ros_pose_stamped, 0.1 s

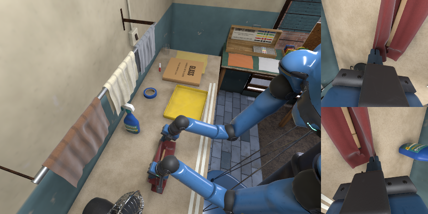R 580 -80 937, 43 -1 -90, 90 -3 43, 2. L 586 150 937, 42 -1 -91, -91 2 -42, 2. Base. Camera 449 448 1845, 18 -64 -75, -97 -26 -1
right_pose: {position: {x: 0.5796, y: -0.0799, z: 0.9373}, orientation: {x: 0.702, y: 0.678, z: 0.154, w: 0.156}}
right_gripper: {position: 0.0020}
left_pose: {position: {x: 0.5859, y: 0.1495, z: 0.9371}, orientation: {x: -0.681, y: 0.699, z: -0.155, w: 0.151}}
left_gripper: {position: 0.0017}
base: {forward: 0.0000, left: 0.0000, turn_left: 0.000}

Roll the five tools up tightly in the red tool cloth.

right_pose: {position: {x: 0.5933, y: -0.0873, z: 0.9302}, orientation: {x: 0.707, y: 0.684, z: 0.124, w: 0.129}}
right_gripper: {position: 0.0047}
left_pose: {position: {x: 0.5995, y: 0.1422, z: 0.9303}, orientation: {x: -0.686, y: 0.705, z: -0.126, w: 0.125}}
left_gripper: {position: 0.0038}
base: {forward: 0.0002, left: -0.0001, turn_left: 0.000}
